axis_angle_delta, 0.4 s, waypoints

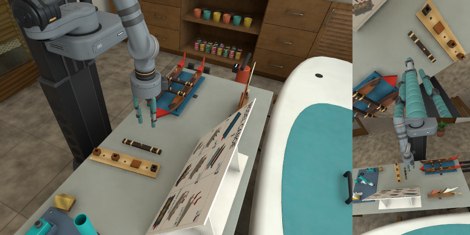R 410 -105 87, -1 1 -100, 8 -100 -1, 47. Base. Camera 769 -628 685, -31 66 -68, 90 44 2

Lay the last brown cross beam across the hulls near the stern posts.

position: 0.6 -7.0 -3.0; rotation: -0.43 -0.34 0.84 1.1
base: 0.0 0.0 0.0
